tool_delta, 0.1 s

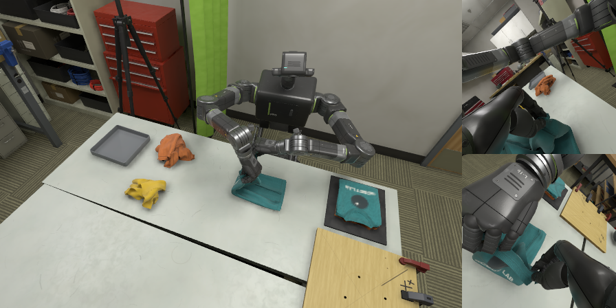R 82 875 698, -32 94 14, 87 35 -36, 0, tips 15 37 126, 22 51 126, 2 51 126, -13 46 121, -27 49 109. L 130 877 824, -38 91 15, 85 41 -34, 0, tips 14 -38 124, 22 -50 126, 4 -52 126, -13 -48 122, -27 -49 109. Base. Camera 1026, 2 73 68, 100 -2 0

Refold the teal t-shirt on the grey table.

R501529502505499500500t504536483i497480491m503490495r500500500l500500500 L501529500507501501500t506467484i497519490m501510494r500499500l500500500 B500500500
